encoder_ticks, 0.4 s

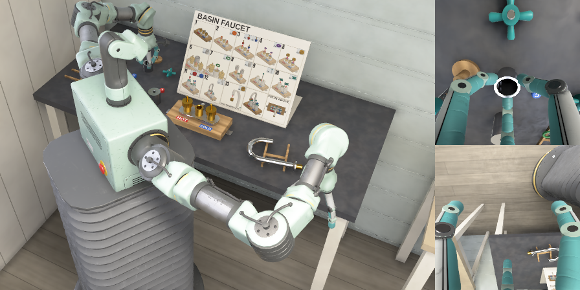R joints 128 78 -108 108 -126 133 72, 376 -454 1108, 0 0 -100, 0 100 0, 142, tips 0 -82 147, 71 41 147, -71 41 147. L joints 100 79 -121 74 -106 83 -138, 395 633 880, 0 0 -100, -28 -96 0, 36, tips 0 25 146, 23 -13 146, -23 -13 146. Torso joints 384. Base. Camera -341 -1050 2205, 39 59 -71, 85 -52 3
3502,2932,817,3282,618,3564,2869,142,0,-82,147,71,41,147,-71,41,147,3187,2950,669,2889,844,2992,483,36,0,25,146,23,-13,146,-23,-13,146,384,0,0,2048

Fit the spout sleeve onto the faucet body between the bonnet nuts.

3502,2932,817,3282,618,3564,2868,142,0,-82,147,71,41,147,-71,41,147,3228,2961,675,2904,808,3049,469,21,0,18,143,13,-8,142,-14,-8,142,384,0,0,2048
